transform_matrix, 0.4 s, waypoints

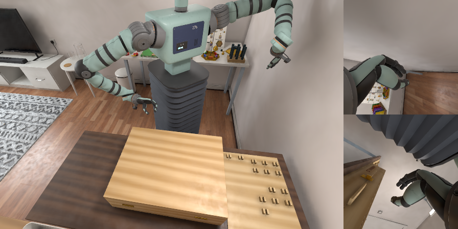R 139 -283 174, 97 -16 -17, 20 95 26, 29, tips 12 18 104, 20 60 106, 5 61 105. L 332 403 344, -25 -3 -97, 13 -99 0, 15, tips 13 -25 104, 20 -53 105, 5 -53 105. Base. Camera 766 -515 818, -60 35 -71, 52 86 -1
right matrix: -0.118 0.203 0.972 0.139 0.283 0.945 -0.163 -0.283 -0.952 0.255 -0.169 0.174; gripper: 0.029; thumb: 0.012 0.018 0.104; index: 0.020 0.060 0.106; middle: 0.005 0.061 0.105
left matrix: 0.959 0.130 -0.252 0.332 0.126 -0.992 -0.032 0.403 -0.254 -0.001 -0.967 0.344; gripper: 0.015; thumb: 0.013 -0.025 0.104; index: 0.020 -0.053 0.105; middle: 0.005 -0.053 0.105
base: 0.000 0.000 0.000

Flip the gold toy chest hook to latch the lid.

done
